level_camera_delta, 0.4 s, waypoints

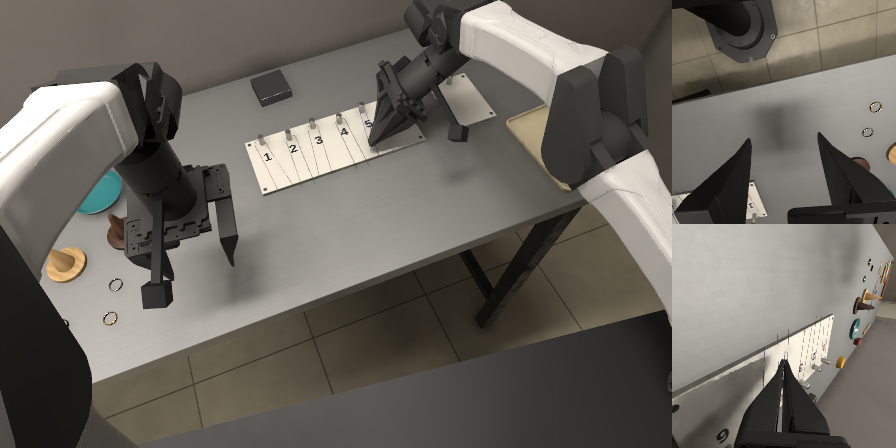R 31 591 506, -74 64 -19, -63 -77 -14, 1. L -203 513 243, -1 100 1, -97 0 -23, 75. Camera 627, -5 86 50, 100 6 0

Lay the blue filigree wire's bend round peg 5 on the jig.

R500507501502501495499 L500500500500500500500
